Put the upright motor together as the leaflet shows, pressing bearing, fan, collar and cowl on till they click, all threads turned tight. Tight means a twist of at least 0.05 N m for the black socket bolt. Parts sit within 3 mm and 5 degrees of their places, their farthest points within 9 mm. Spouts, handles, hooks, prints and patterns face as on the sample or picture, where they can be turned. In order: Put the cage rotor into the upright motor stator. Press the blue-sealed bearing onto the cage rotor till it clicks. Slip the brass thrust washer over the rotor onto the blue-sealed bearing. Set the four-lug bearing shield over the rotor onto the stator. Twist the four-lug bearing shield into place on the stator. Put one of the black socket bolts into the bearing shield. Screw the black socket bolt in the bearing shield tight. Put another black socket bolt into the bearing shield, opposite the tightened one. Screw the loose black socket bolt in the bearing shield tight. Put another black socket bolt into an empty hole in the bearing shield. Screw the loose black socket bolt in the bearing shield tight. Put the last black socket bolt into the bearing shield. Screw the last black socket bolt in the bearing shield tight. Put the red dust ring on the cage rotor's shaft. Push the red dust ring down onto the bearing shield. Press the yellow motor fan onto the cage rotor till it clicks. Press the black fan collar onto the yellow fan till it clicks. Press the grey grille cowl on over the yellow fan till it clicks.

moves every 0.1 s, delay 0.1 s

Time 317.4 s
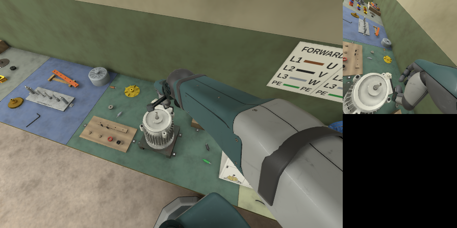C558 R493617336500600500462500592004t517533606i518561608m507543574e537529235 E558558

B500500424
R501500500 B500500421
B500500419
B500500418
B500500419
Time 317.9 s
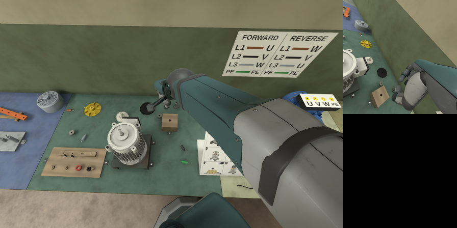C558 R493617336500600500462500592004t517533606i518561608m507543574e537529235 E558558

B500500420
B500500424
B500500428
B500500434
B500500440
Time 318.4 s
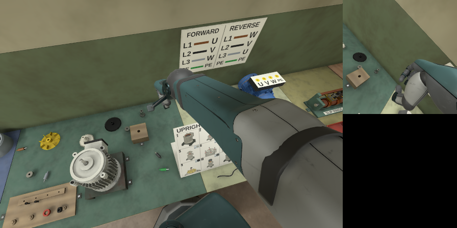C558 R493617336500600500462500592004t517533606i518561608m507543574e537529235 E558558

B500500448
B500500457
R499500500 B500500466
B500500476
B500500485
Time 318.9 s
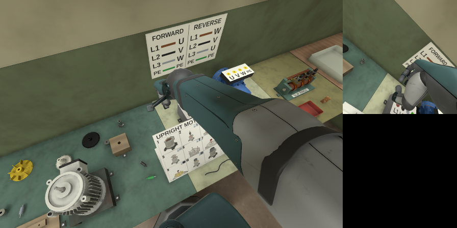C558 R492617336500600500462500592004t517533606i518561608m507543574e537529235 E558558

R500499499
B497500499
B491500501
B485500500
B480500499
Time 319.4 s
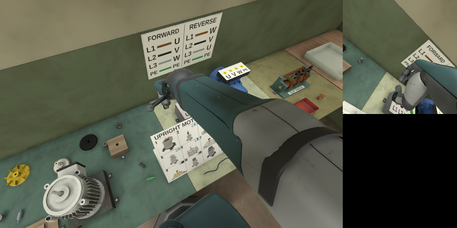C558 R492616336500600500462500592004t517533606i518561608m507543574e538529236 E558558

B475500499
R500500500 B469500498
B464500498
B459500498
B455500497
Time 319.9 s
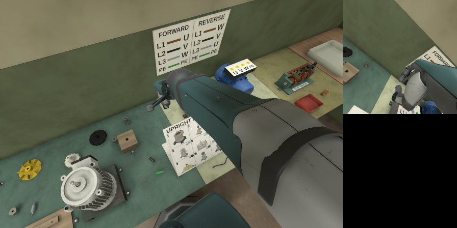C558 R492616336500600500462500592004t517533606i518561608m507543574e540529236 E558558

B450500497
B446500497
B442500497
B439500496
B436500496
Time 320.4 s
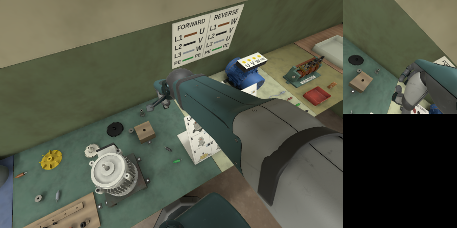C558 R492616336500600500462500592004t517533606i518561608m507543574e540529237 E558558

B433501495
B431501495
B429500497
B427500498
B425500496
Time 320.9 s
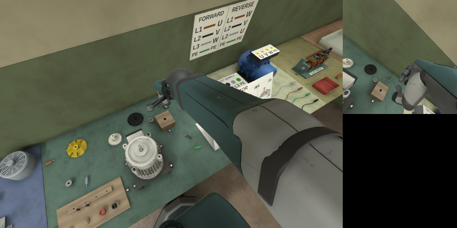C558 R492616336500600500462500592004t517533606i518561608m507543574e541529237 E558558

B425500495
B425500496
B424501495
B425501495
B426500497
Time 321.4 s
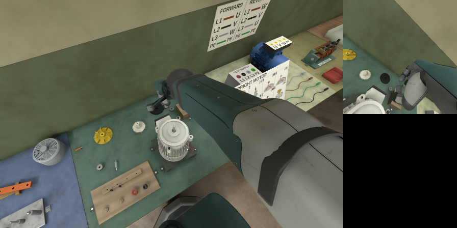C558 R492616336500600500462500592004t517533606i518561608m507543574e541529238 E558558

B427500498
B428500496
B431501495
B434500496
B437500497
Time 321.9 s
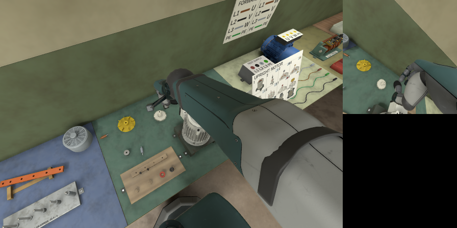C558 R492616336500600500462500592004t517533606i518561608m507543574e541529237 E558558

B439500497
B443500496
B447500497
B451500497
B455500497
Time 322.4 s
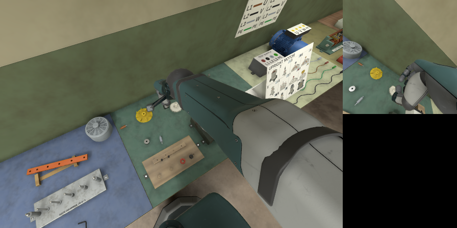C558 R492616336500600500462500592004t517533606i518561608m507543574e540529237 E558558

B460500497
B466500498
B471500498
B476500499
B480500499
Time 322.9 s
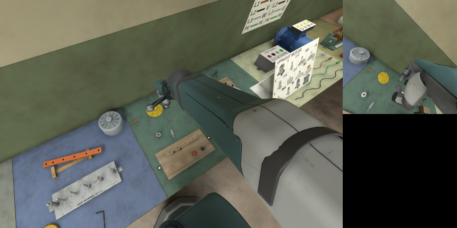C558 R492616336500600500462500592004t517533606i518561608m507543574e539529236 E558558

B486500499
B492500499
hold
hold
hold
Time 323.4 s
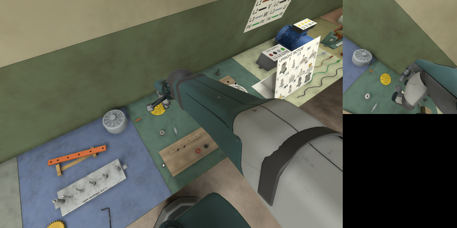C558 R492616336500600500462500592004t517533606i518561608m507543574e538529235 E558558

hold
R503508498i499501500
R508518496500501500500
R512528493500502500500
R515535491500502500500
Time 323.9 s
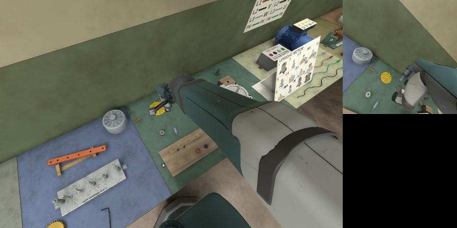C558 R494621335500600500463500593004t517533606i518562608m507543574e538529236 E558558

R517541490500503500500
R519544490500503500500
R519546490500503500500
R519545490500503500500
R519545489500503500500
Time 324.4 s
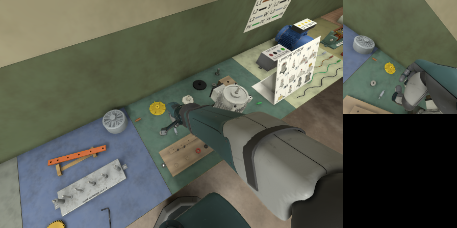C558 R503644329500600500468500595004t517533606i518562608m507543574e537531241 E558558

R520545489500503500500
R520546490500503500500
R519546490500503500500
R518546490500503500500
R517545491500503500500
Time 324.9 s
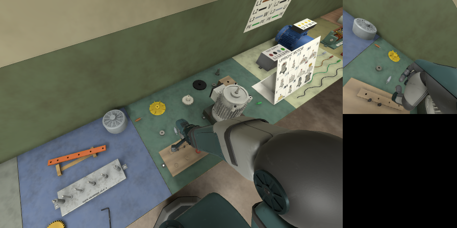C558 R513669324500600500473500596004t517533606i518562608m507543574e536538254 E558558

R514542492500503500500
R511537494
R507528497500501500500
R504518499
R502508499
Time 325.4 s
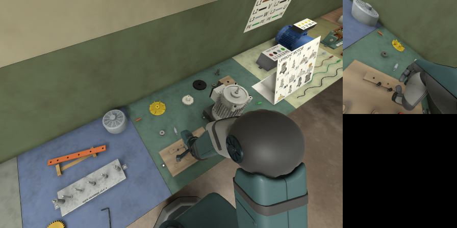C558 R519688320500600500477500597004t517533606i518562608m507543574e535550268 E558558

hold
R500500500
hold
hold
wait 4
R501506500
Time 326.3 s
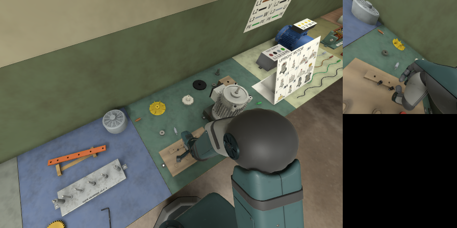C558 R519689320500600500477500597004t517533606i518562608m507543574e534552270 E558558

R501512500
R501515500500501500500
R500514500
R500513499
R500512500501500500500
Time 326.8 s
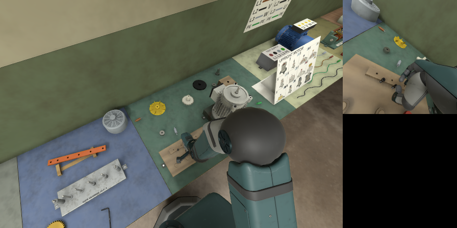C558 R519695320500600500478500597004t517533606i518562608m507543574e534556274 E558558

R500508500
R500502500500500500500
hold
hold
hold
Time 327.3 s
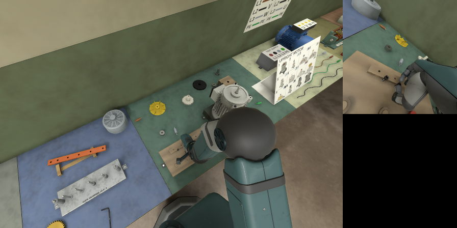C558 R519698321500600500478500597004t517533606i518562608m507543574e533559276 E558558

hold
R500500499
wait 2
Rt501504501i501495500
hold
Ri500495500
Rt500502500i500495500
Rt500499499i500498499
Rt500501497i501497497m500500498
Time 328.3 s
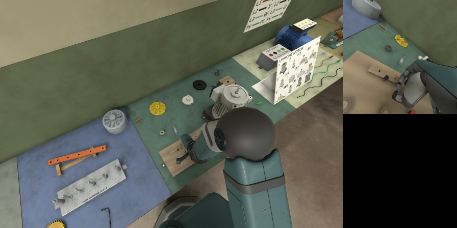C558 R519698320500600500478500597000t518536607i518557608m507543574e533559276 E558558

Rt501504496i501495496m500500497
Rm500500497
Rt501506498i501495498m500500497
Rt500506498m500500497
Rm500500497
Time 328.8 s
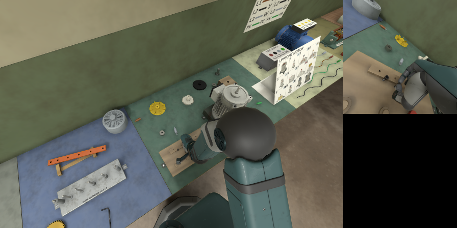C558 R519698320500600500478500597000t518536605i519556607m507543570e533559276 E558558

Ri501494498m500500497
hold
Ri501494497m500500497
R500498500
R500496500
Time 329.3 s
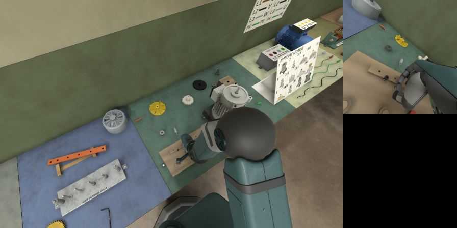C558 R519698320500600500478500597000t518536606i519556608m507544566e533559276 E558558

R500494500m500501498
R501492500
R501487501
R502481502500501500500
R505475505
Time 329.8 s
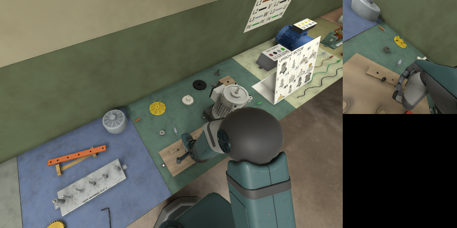C558 R519694321500600500478500597000t518536606i519556608m507544563e534556273 E558558

R509470509500502500500
R513465514500504500500
R517461519500505500500
R520459522500505500500
R522459524500506500500
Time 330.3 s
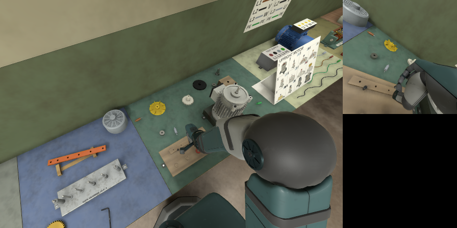C558 R524677327500600500483500599000t518536606i519556608m507544563e539544263 E558558

R523460525500506500500
R524460525500506500500
R524460526500505500500
R525460526500505500500
R525461526500505500500
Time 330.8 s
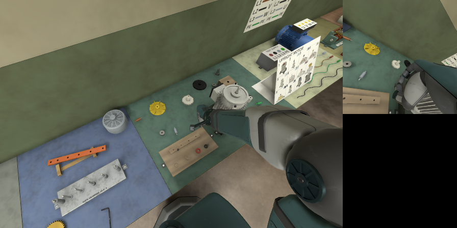C558 R536656340500600500494500600000t518536606i519556608m507544563e546537253 E558558

R526462527500505500500
R528464527500505500500
R529466528500505500500
R532471529500506500500
R535478530500506500500
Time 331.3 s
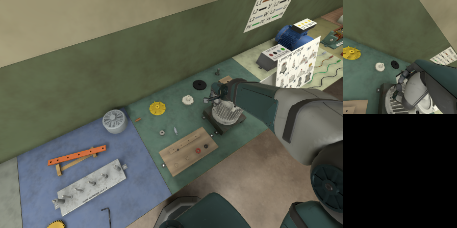C558 R550636354500600500503500600000t518536606i519556608m507544563e550535251 E558558

R535490528500506500500
R532501525501505500500
R525510519501504500500
R518515512
R511515506501501500500
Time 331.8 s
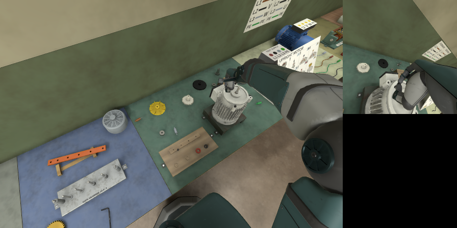C558 R566632368499600500513500599000t518536606i519556608m507545563e555542260 E558558

R504512502
R501507500t501505498i501494496
R500502499500500500500
hold
hold
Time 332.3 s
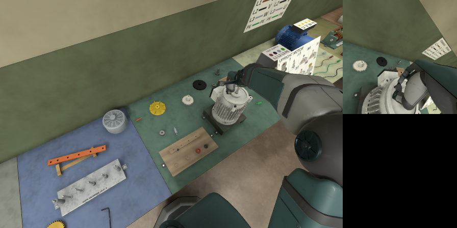C558 R568637370500600500515500599000t518536606i519555608m507545563e557544263 E558558

R500500500
hold
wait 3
R495501504500499500500
R490503509500498500500
R488504511500497500500
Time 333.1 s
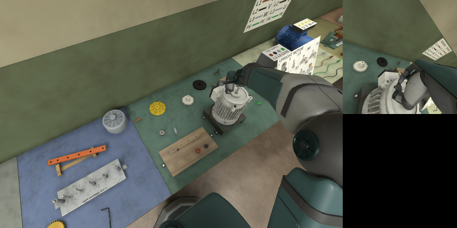C558 R567638371500600500514500599000t518536606i519555607m507544563e556544264 E558558

R489506510
R493509506
R496511503501499500500
R498508501
hold
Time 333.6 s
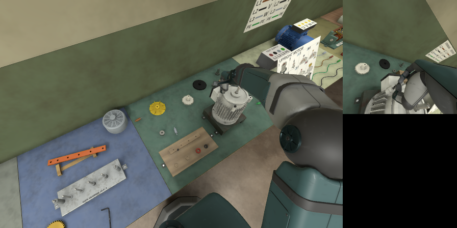C558 R563642375500600500511500599000t518536606i519555607m507544563e555548268 E558558

hold
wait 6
R500501500499500500500
R501502499
R501502500
R501502501
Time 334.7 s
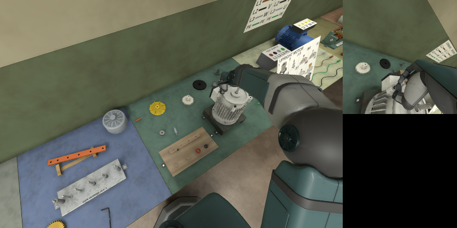C558 R563643375500600500511500599000t518536606i519555607m507544563e555548268 E558558

R501502501
R501502501
R501502500
R501503499
hold
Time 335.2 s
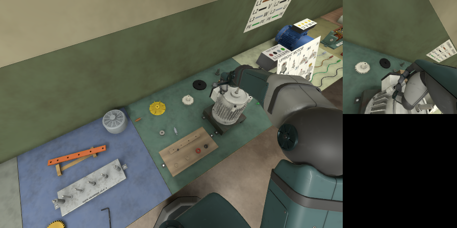C558 R563644375500600500511500599000t518536606i519555607m507544563e555549269 E558558

hold
hold
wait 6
R499502500
R499504499
R499505498
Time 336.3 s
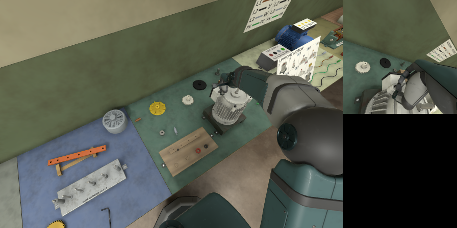C558 R563645375500600500511500599000t518536606i519555607m507544563e555549269 E558558

R500504498
R500503498
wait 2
Rt501505498i501495498
Rt500502499i500498499
Rt500499500i500501500
Rt500497500i500503500
Rt500497500i500503500
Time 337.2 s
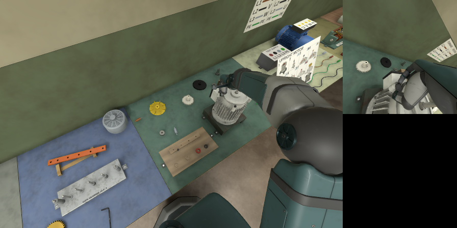C558 R563647374500600500511500599000t518535606i519556607m507544563e556550269 E558558

Rt500497500
Rt500499500i500503500m500499504
Rm500499507
Ri499502500m500499507
Rm500500506
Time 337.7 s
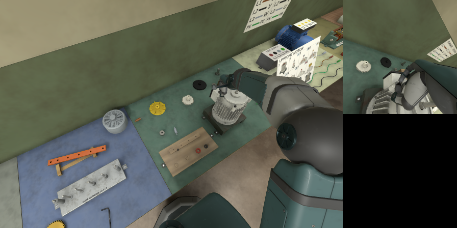C558 R563647374500600500511500599005t518532606i519561607m507543568e555550269 E558558

Rm499500504
R503499499500501500500
R505498498m500500502
R504499498
hold
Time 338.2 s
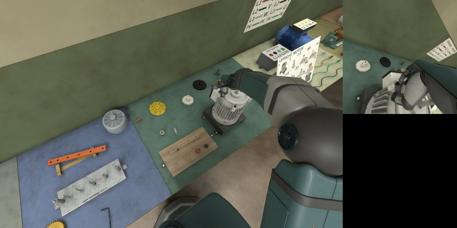C558 R564646374500600500512500599005t518532606i518561607m506543574e556549269 E558558

hold
hold
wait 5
R501499505
R501499509
R498500507
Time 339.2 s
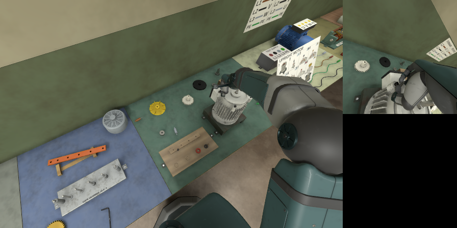C558 R565646375500600500512500599005t518532606i518561607m507543574e556550269 E558558

R494500504500499500500t500502499
R491501504
R490502502500499500500t501503498
R493502493t501504498
R496501484
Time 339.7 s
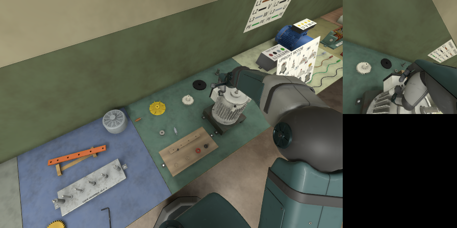C558 R561646376500600500510500599006t517532607i518561607m507543574e555551270 E558558

R502499485t500501500
R507499493500501500500
R511501499500502500500t500499500
R514500499t500499500
R515500506500502500500i499499501
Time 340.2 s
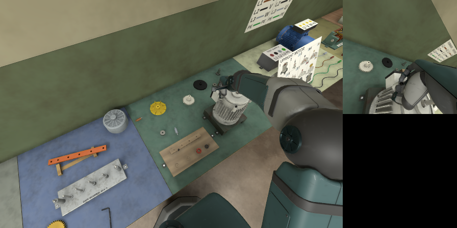C558 R563646371500600500511500599004t518533606i519562607m507543574e556548267 E558558

R514500514
R501500513i500498500
R491501507500499500500
R488502504500498500500
R489502502500498500500t502502499
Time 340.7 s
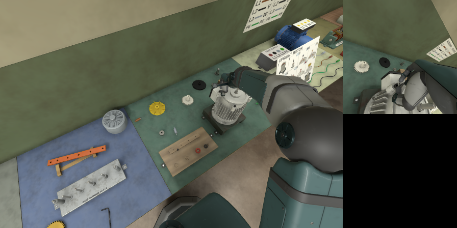C558 R564646376500600500511500599006t516531607i518561608m507543574e556551271 E558558

R490502494
R494503486t502503499
R502500486
R509499492500501500500t501500500
R511500498500502500500t500499500i500500499
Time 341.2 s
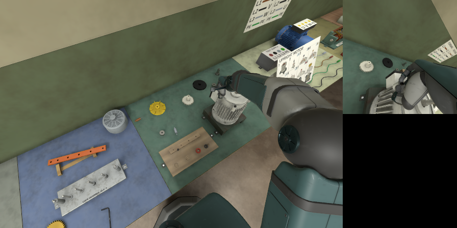C558 R561646372500600500510500600004t518533606i518561608m507543574e555548268 E558558

R514500500
R515499507500502500500
R514499516
R511498514i499504502
R498499506500500501500i499502501
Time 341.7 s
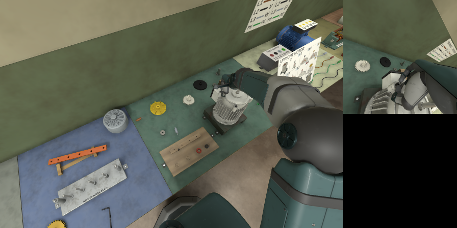C558 R565647375500600499511500599005t519531607i518561607m507543574e556550270 E558558

R488500504500499500500t497502499i500500501
R486501503500498500500t498503498
R489501494
R493501485t501504498
R500500486t501502499
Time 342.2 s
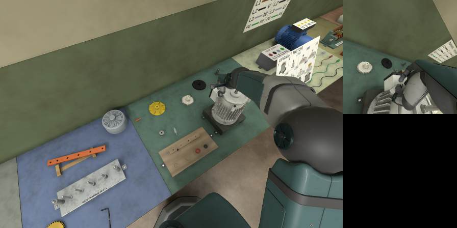C558 R561647374500600500509500600004t517533606i518561608m507543574e555550269 E558558

R507499493500501500500t501500500
R511500498500502500500i500500499
R513500499
R513500502500502500500
R513499507500502501500i498499500
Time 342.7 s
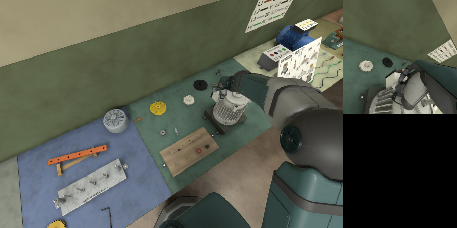C558 R563646371501600500510500599004t518533606i519561607m507543574e557548267 E558558

R513499506
Ri498502501
R500499500
R497501501t497499501
R498501501t497499501
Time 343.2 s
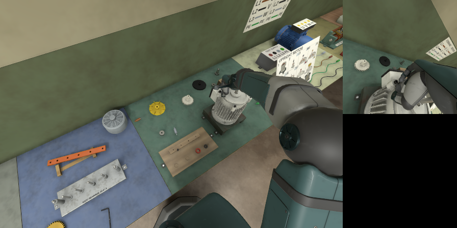C558 R565646373500600500512500599003t519534606i518561608m507543574e557549269 E558558

R498501500
Rt498499501
hold
hold
R502500505
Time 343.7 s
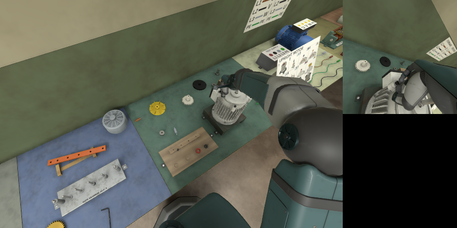C558 R565647374500600500512500599004t517533606i518561608m507543574e556549269 E558558

R502500509t500499501
R498500508500499500500
R493501504
R490502503500498500500
R490501502
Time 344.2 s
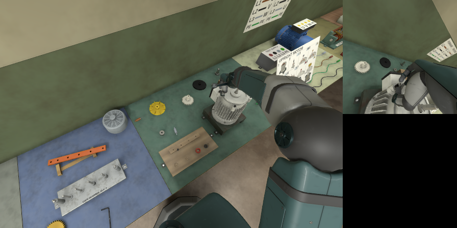C558 R563646376500600500511500599007t516530608i518561608m507543574e555551271 E558558

R493501493t502503498
R497501484
R502499486
R506499493500501500500
R510500498500502500500i500498499
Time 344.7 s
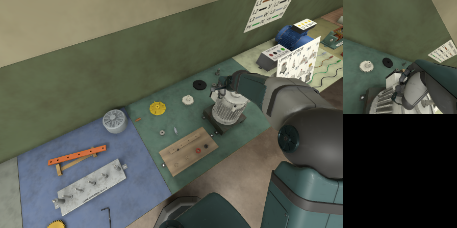C558 R561647372500600500510500600005t517533606i518563608m507543574e555548268 E558558

R514500499
R515500506500502500500i500498500
R514500514
R502500513
R492501507500499500500
